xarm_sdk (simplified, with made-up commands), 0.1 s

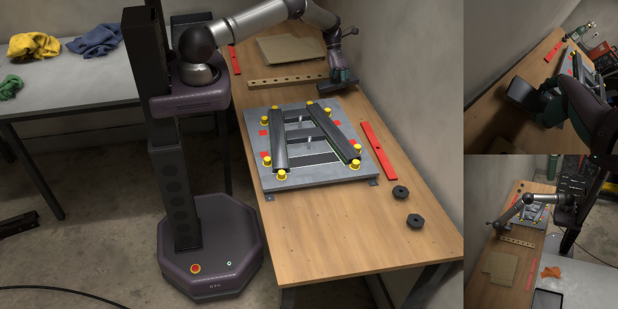R 640 209 900, 0 0 -100, 9 -100 0, 44, tips 15 17 124, 23 76 125, 7 76 126, -10 41 58, -21 40 53. Base. Camera 48 -1070 1804, 6 71 -70, 99 -14 -6
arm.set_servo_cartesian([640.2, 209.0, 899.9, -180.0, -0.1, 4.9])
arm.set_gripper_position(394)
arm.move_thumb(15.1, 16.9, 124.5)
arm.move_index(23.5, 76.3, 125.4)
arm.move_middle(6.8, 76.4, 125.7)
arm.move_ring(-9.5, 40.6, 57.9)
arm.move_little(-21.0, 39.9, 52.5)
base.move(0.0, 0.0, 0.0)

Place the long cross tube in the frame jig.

arm.set_servo_cartesian([611.5, 156.0, 932.1, -180.1, 0.0, 4.0])
arm.set_gripper_position(259)
arm.move_thumb(17.1, 50.4, 114.5)
arm.move_index(22.5, 57.7, 121.3)
arm.move_middle(5.9, 57.6, 119.5)
arm.move_ring(-9.7, 40.8, 57.5)
arm.move_little(-21.0, 40.9, 51.6)
